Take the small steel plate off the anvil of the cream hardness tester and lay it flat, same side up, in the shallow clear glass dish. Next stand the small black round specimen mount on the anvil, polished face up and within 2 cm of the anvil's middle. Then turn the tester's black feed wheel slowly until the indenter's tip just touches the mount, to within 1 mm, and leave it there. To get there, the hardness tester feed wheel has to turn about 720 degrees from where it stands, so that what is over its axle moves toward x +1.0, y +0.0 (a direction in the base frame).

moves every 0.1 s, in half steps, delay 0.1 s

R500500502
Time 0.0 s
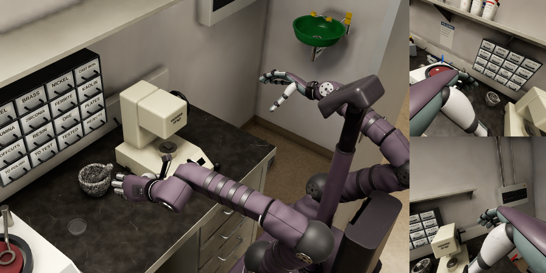C540 R566742604417555503480466592114t515476637i521609641m504609641r487610636l472611618e662737501 L462753506500558581600497502114t515524637i521391641m504391641r487390636l472389618e572723425

Lm500502500
Li498500500m500520499r500512501l500503502
Li496500500m500552482r501549491l498528508
Li495500500m502564459r502570464l501567494
Li496500500m503545446r503556439l505573459
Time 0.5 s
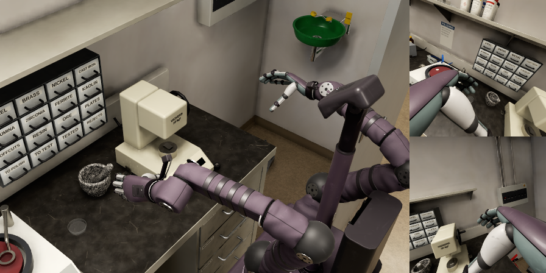C540 R567742604417555503480465592114t515476637i521609641m504609641r487610636l472611618e662737501 L462753506500558581600497502104t515524637i519391641m504420636r488413636l471399623e572723425

Lr502525454l506540441
Lm501504484r502504475l504509459
Lm500501495r501500491l502498483
Lt500499500i500501500r500499495l501499494
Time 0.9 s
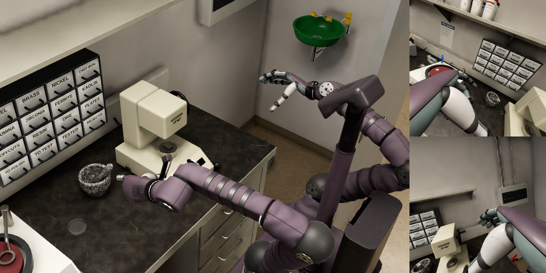C540 R567742604417555503480465592114t515476637i521609641m504609641r487610636l472611618e662737501 L462753506500558581600497502082t515525637i515391641m507464583r491469577l476470573e572723425

L496512506t500489502i500512500
L492530512t500486502i500512500
L486558524t500485502i500512500
L480586532i500512500
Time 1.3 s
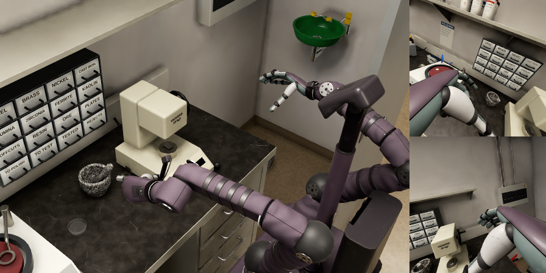C540 R567742604417555503480465592114t515476637i521609641m504609641r487610636l472611618e662737501 L461755507500558581600497502068t515516639i515401641m507465580r491468570l478468563e572723425

L476606542i500512500
L474620546500498500500t500500497i500512500
L474624552t500496498i500512500
L474624556502496500500t500490499i500512500
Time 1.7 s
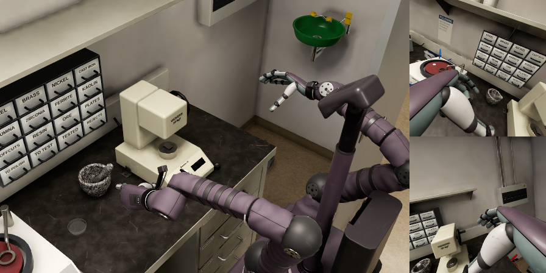C540 R567742604417555503480465592114t515476637i521609641m504609641r487610636l472611618e662737501 L458771513500558581600497502051t515506640i515416641m507465580r491468570l478468563e563721427

L476620562502494502500t500489500i500505500
L480618570502490502500t500489500i500505500
L490608582502486504500t500491500
L500596596504482504500t500493500
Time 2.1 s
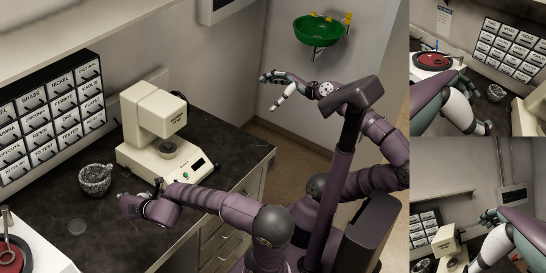C540 R566742604417555503480465592114t515476637i521609641m504609641r487610636l472611618e662737501 L454792524498557582600497505033t515494640i515427641m507465580r491468570l478468563e547718434

L512580608506478504500t500501500i500506499m500500499r500500499l500500499
L524566616508474504500t500492499i501515496m500500496r500500497l500500497
L536550624508472504500t500499500i500498500m499500500r500501500l500501500
L546538628508470506500t500499500m500500502r500500501l500500501
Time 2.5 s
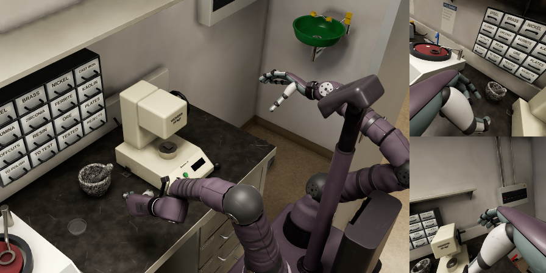C540 R566742604417555503480465592114t515476637i521609641m504609641r487610636l472611618e662737501 L454807541487554583599499516022t515488640i515437639m507465578r491468569l478468562e530717449

L550530628508468506500m500500502
L554524628508468506500
L556518628510468506500
L558516630510468506500
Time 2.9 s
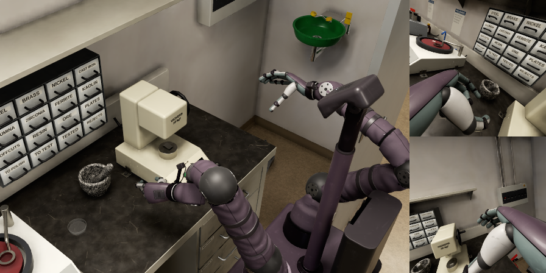C540 R566742604417555503480465592114t515476637i521609641m504609641r487610636l472611618e662737501 L462813563470550582594501534025t515487640i515429640m506465580r491468570l478468562e516721469

L558514630510468506500
L558512630510468506500
L556512632510468506500
L554512632510466506500
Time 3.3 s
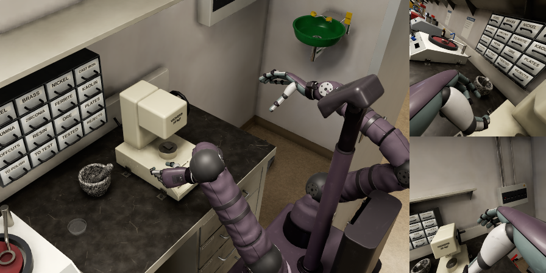C540 R566742604417555503480466592114t515476637i521609641m504609641r487610636l472611618e662737501 L470815582456545578587501549025t515487640i515429640m506465580r491468570l478468562e511729496

L548514630510466508500
L542514624510468508500
L528516606508472506500
R500498496 L512516582508478504500
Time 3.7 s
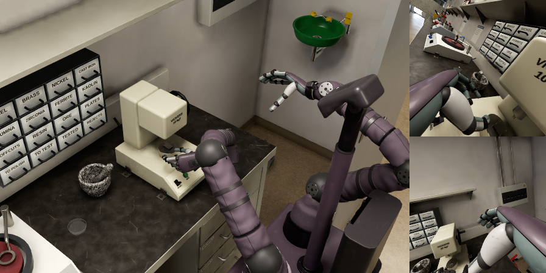C540 R566742604417555503480466592114t515476637i521609641m504609641r487610636l472611618e662737501 L479817605439539569575501566025t515487640i515429640m506465580r491468570l478468562e515743521

L500512552506484504500
hold
hold
hold
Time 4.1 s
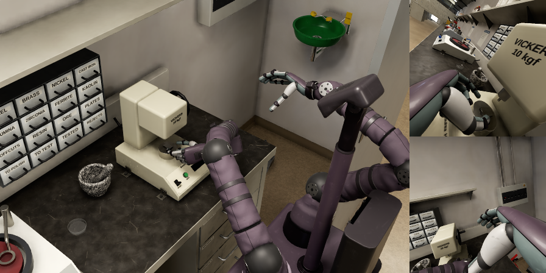C540 R566742604417555503480466592114t515476637i521609641m504609641r487610636l472611618e662737501 L481820619429534562566500575025t515487640i515429640m506465580r491468570l478468562e520753533

hold
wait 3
L498496496
hold
hold
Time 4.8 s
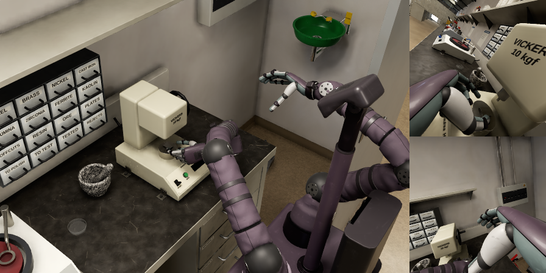C540 R566742604417555503480466592114t515476637i521609641m504609641r487610636l472611618e662737501 L481820619429534562566500575025t515487640i515429640m506465580r491468570l478468562e520753533

hold
L500500498
L494504504
L488508510
L482514516500500498500
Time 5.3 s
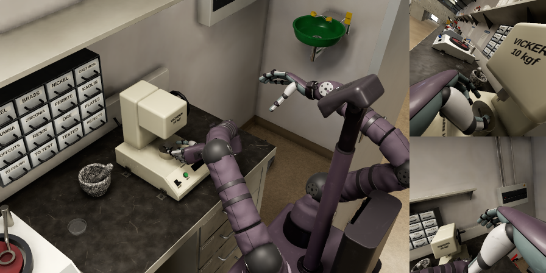C540 R566742604417555503480466592114t515476637i521609641m504609641r487610636l472611618e662737501 L480820619429534562566500575025t515487640i515429640m506465580r491468570l478468562e520753533

L480516520
L482516518
L484514514t500494500i500505500
L488512508
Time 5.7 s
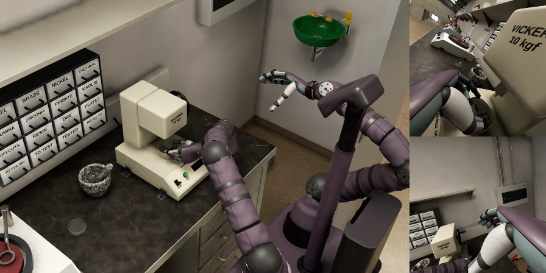C540 R566742604417555503480466592114t515476637i521609641m504609641r487610636l472611618e662737501 L477823622429535562566500575025t515487640i515429640m506465580r491468570l478468562e520757535

L490510506t500495500i500505500
Lt500496500i500505500
L498504500i500505500
Lt500496500i500505500
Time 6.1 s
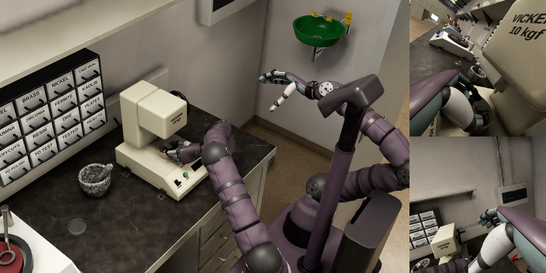C540 R566742604417555503480466592114t515476637i521609641m504609641r487610636l472611618e662737501 L475825624429535562566500575014t515479640i515437641m506465580r491468570l478468562e519759537

Lt500496500i500505500
Lt500496500i500505500
Lt499500500i500501500
Lt500494498i501506497m500500499r500500499l500500499
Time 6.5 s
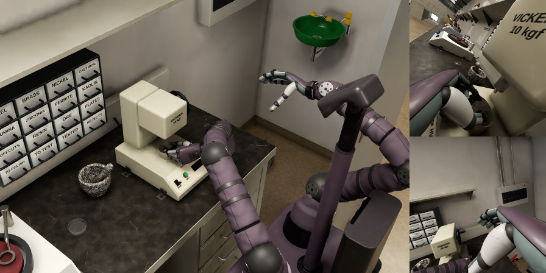C540 R566742604417555503480466592114t515476637i521609641m504609641r487610636l472611618e662737501 L475825624429535562566500575009t515477640i515440641m506465580r491468570l478468562e519759537

L500498498t501488497i502512495m500500496r500500496l500500497
Lt501485496i502515494
Lt501490498i501510497m500500496r500500496l500499497
Lt501495499i500506498m500500496r500499496l500499497
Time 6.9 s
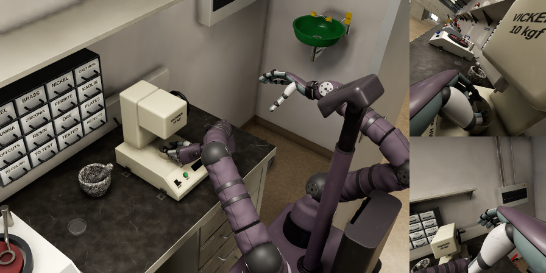C540 R566742604417555503480466592114t515476637i521609641m504609641r487610636l472611618e662737501 L475825624430535562566500575007t515475639i516441640m506465576r491468566l478468560e519759537

Lm500500496l500499497
Lm500500496r500499497l500499497
Lt500494499m500500496r500499497l500499497
hold
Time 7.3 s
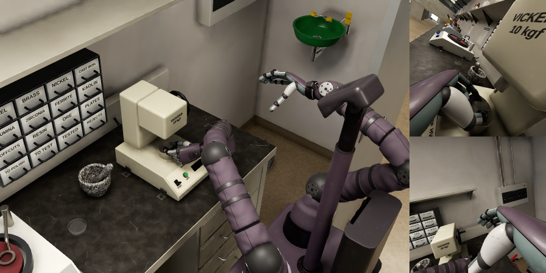C540 R566742604417555503480466592114t515476637i521609641m504609641r487610636l472611618e662737501 L475825624430535562566500575008t516476639i515441640m506465570r491466561l478467555e519759537

Lm500499498r500499498l500499498
hold
Lm500498499r500499499l499499499
hold
Lt500497499i500503499
Lt500499500i500501500m500501501l501500500
Lt500502500i500498500r500501500
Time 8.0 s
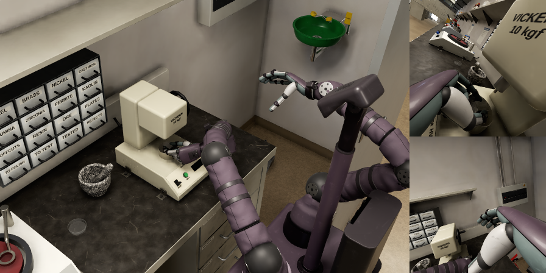C540 R566742604417555503480466592114t515476637i521609641m504609641r487610636l472611618e662737501 L475825624429535562566500575009t515476639i515441640m506463567r491465559l477465553e519759537

Lt500503500i500497500
hold
Li500498500m500501502r500500502l500501502
Lm500501506r500502506l500502505
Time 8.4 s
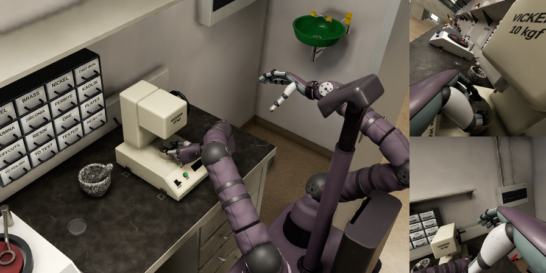C540 R566742604417555503480466592114t515476637i521609641m504609641r487610636l472611618e662737501 L475825624429535562566500575013t515479639i515438640m506464568r491465559l478465553e519759537

L500502498i500499500m500500508r500502507l500502506
Lt500495500i500504500m500500509r500502509l500502507
L500502498
Li500505500r500500503
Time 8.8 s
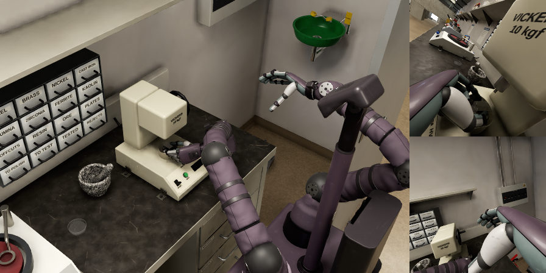C540 R566742604417555503480466592114t515476637i521609641m504609641r487610636l472611618e662737501 L475825624429535562566500575013t515479639i515437640m506465576r491468566l478467559e520760537

Lt500501500i500501500
Lt500495499i501506498m500500499r500499499
L500502498t500489498i501512496m500500496r500500496l500500497
Lt500485496i501515494r500500496
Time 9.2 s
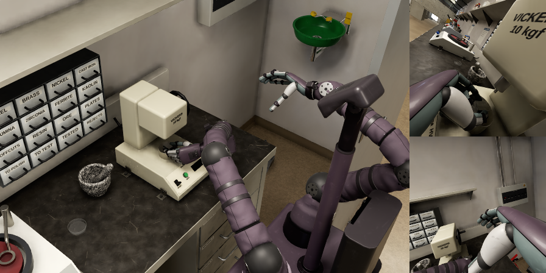C540 R566742604417555503480466592114t515476637i521609641m504609641r487610636l472611618e662737501 L475825624429534562566500575009t516476639i516440641m506465580r491468570l478468562e520760537

Lm500500496r500500496l500500497
Lt500485496i501515494m500500496r500499496l500499497
Lm500500496l500499497
Lm500500496r500499497l500499497
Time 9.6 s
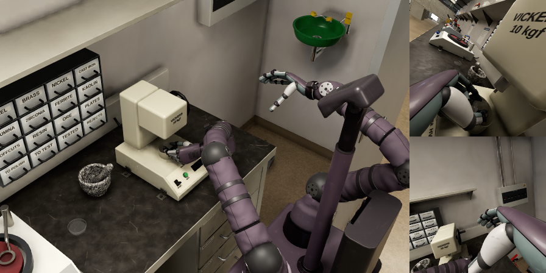C540 R566742604417555503480466592114t515476637i521609641m504609641r487610636l472611618e662737501 L475825624429534562566500575007t516475639i515441640m507465574r491467564l478468558e519760537

Li502514495m500500496r500499497l500499497
hold
Lm500499497r500499497l500499498
hold
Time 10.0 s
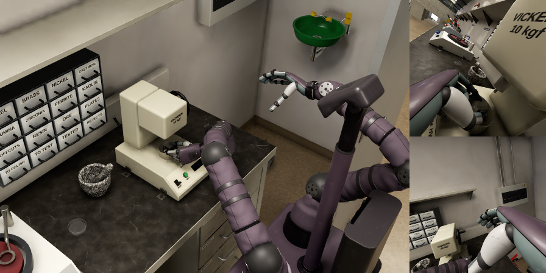C540 R566742604417555503480466592114t515476637i521609641m504609641r487610636l472611618e662737501 L475825624429534562566500575007t516475639i515441640m507465569r491466560l478466554e520760537

Lm500498498r500498498l499499498
hold
hold
L498494488498502498500
L492490476496502496500
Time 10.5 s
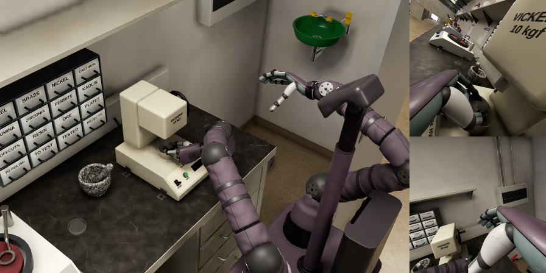C540 R566742604417555503480466592114t515476637i521609641m504609641r487610636l472611618e662737501 L475825624429534562566500575008t516475639i515441640m507463566r491464558l477465552e519760537

L482484462494500494500
L472482452494500492500t501490498i501510497m500500499l500499500
L462482442494500492500t501494499i501506498
L454484432492502490500
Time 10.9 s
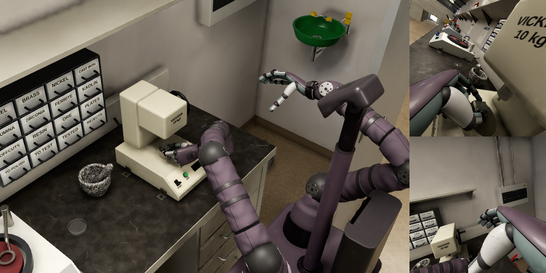C540 R566742604417555503480466592114t515476637i521609641m504609641r487610636l472611618e662737501 L473824619431538561566500575008t515475639i515441640m507463566r491464558l477465552e517755533

L442484420492500490500m500500501
L432484408490500488500l500500501
L424486400490500488500r500500501
L418490396488502488500
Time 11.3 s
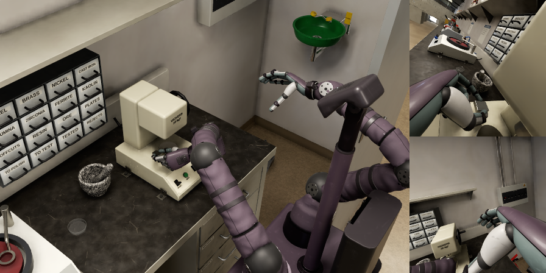C540 R566742604417555503480466592114t515476637i521609641m504609641r487610636l472611618e662737501 L463822607434545560567500574009t515475639i516441640m507463566r491464558l477464552e510748522

L414496396488502488500
L412506398488500486500
L410520402490500486500
L410534408490500488500
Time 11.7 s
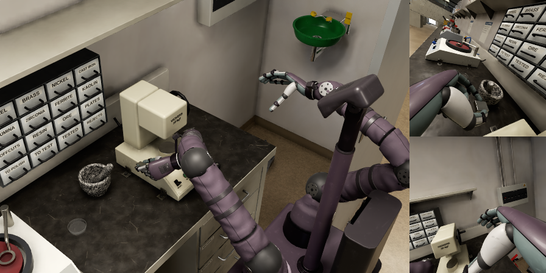C540 R566742604417555503480466592114t515476637i521609641m504609641r487610636l472611618e662737501 L449822590438554557567500574009t515475639i516441640m507463566r491464559l477464553e503741507

L410540410490502490500
L408542410490502490500
L408538410492500490500
L410538408492500490500t501491498i500508497
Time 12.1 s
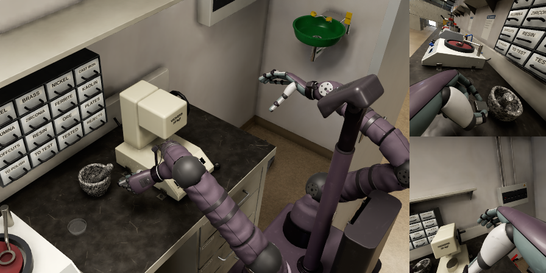C540 R566742604417555503480466592114t515476637i521609641m504609641r487610636l472611618e662737501 L435828576441560554568500573009t515475639i516441640m507463566r491464559l477464553e498740496

L410536408492500490500t501493499i500506498
L410534406492500490500t501491499i501508498r500500499
L408534408492502490500t501492498i501507498
L410536410490502490500t501491498i501509497l500500499
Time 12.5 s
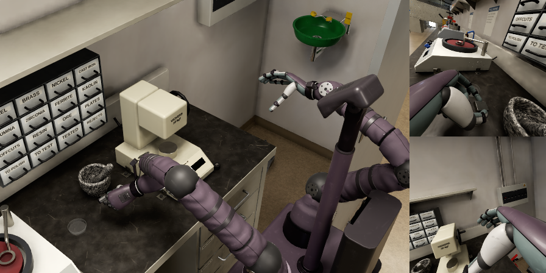C540 R566742604417555503480466592114t515476637i521609641m504609641r487610636l472611618e662737501 L417836559446567550568500573009t515475640i515440640m507463566r491464558l477464553e493741488

L414538414490502490500t501490497i501511496
L422538422492500492500t501488497i502513495
L438536440494500494500t501487497i502514495m500500499
L456530460t501485496i502515494
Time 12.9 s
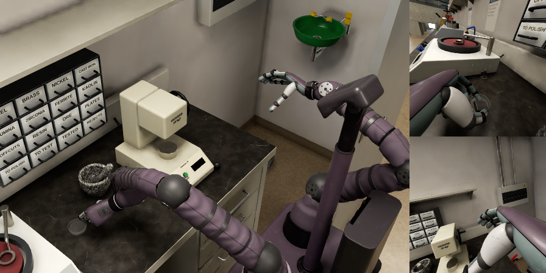C540 R566742604417555503480466592114t515476637i521609641m504609641r487610636l472611618e662737501 L401843545450573547569500573008t516474639i515441640m507463566r491464558l477464552e488745482

L476518478498500498500t501490498i501511497
Lt500494499i500506498
Lm500500501
Li501507498l500500501
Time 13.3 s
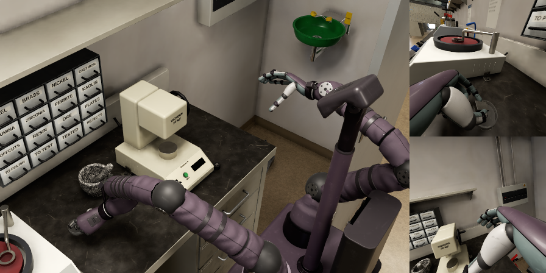C540 R566742604417555503480466592114t515476637i521609641m504609641r487610636l472611618e662737501 L395847539452575546569500573008t516475639i515440641m507463565r491464558l477464552e485748481

Lr500500501
hold
hold
L504498500
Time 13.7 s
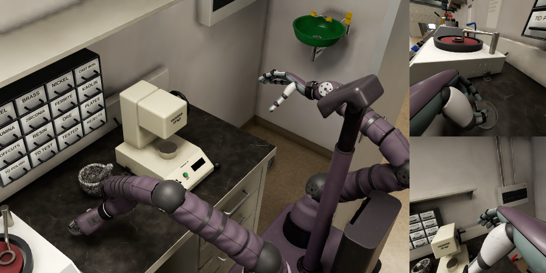C540 R566742604417555503480466592114t515476637i521609641m504609641r487610636l472611618e662737501 L395847539452575546569500573009t515475639i515440641m507463566r491464558l477464553e485748481

L504498502
hold
hold
hold
L494502506
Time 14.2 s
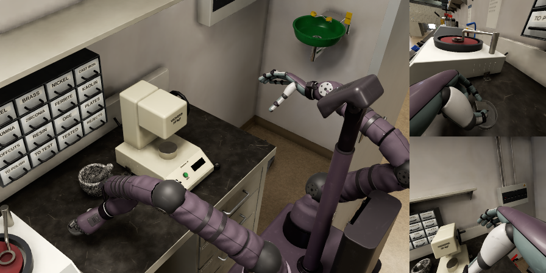C540 R566742604417555503480466592114t515476637i521609641m504609641r487610636l472611618e662737501 L395847540452575546569500573009t515475639i515440641m507463566r491464559l477464553e485748481

L486508512
L478516516
L478524516
L482528512
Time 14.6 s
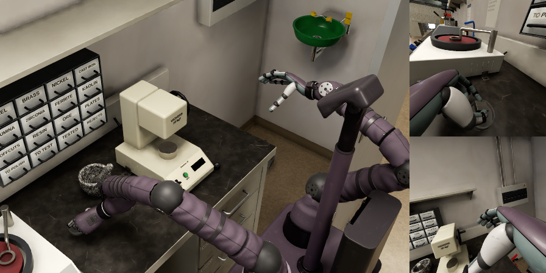C540 R566742604417555503480466592114t515476637i521609641m504609641r487610636l472611618e662737501 L393849542452575546569500573009t515475639i515440641m507463566r491464559l477464553e484751483

L492532508e484530508
L498526502
L504522498
L504512496
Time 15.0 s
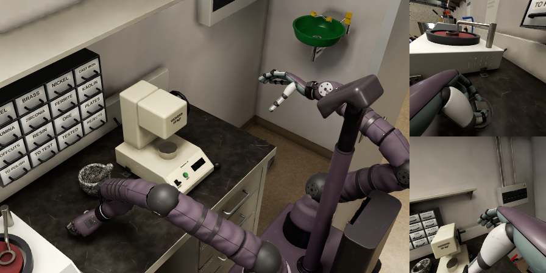C540 R566742604417555503480466592114t515476637i521609641m504609641r487610636l472611618e662737501 L391854543452575546569500573009t515475639i515440641m507463566r491464559l477464553e481756485

L506510496t501495499i501505498
Lt500498500i500502500
L504502498t500501500i500499500
Lt500503500i500497500
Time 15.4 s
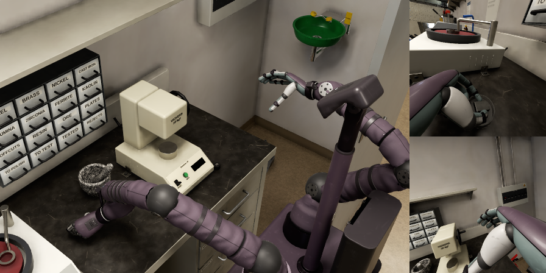C540 R566742604417555503480466592114t515476637i521609641m504609641r487610636l472611618e662737501 L391856543452575546569500573010t515476640i515440641m507463566r491464559l477464553e480757485

Lt500504500i500496500
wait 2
Li500497500
Lt500503500
hold
Li499497501
Lt499503500
Lt499504500i499496501
hold
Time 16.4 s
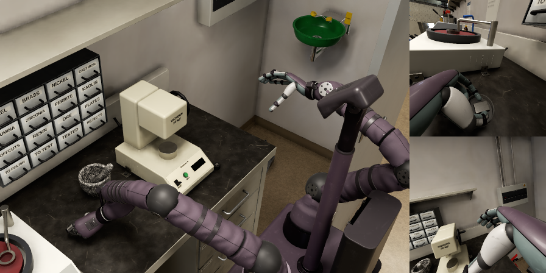C540 R566742604417555503480466592114t515476637i521609641m504609641r487610636l472611618e662737501 L391856543452575546569500573014t515479639i515437640m507463566r491464559l477464553e481757485

hold
Rm500499500
Ri498500500m500482499r500490501l500498501 Lt499504501
Ri496500500m500448483r501455493l499475508 Lt499505501i499495501
Ri495500500m502435457r502432467l501436496
Ri496500500m503455449r503441442l505426461 Li500495501
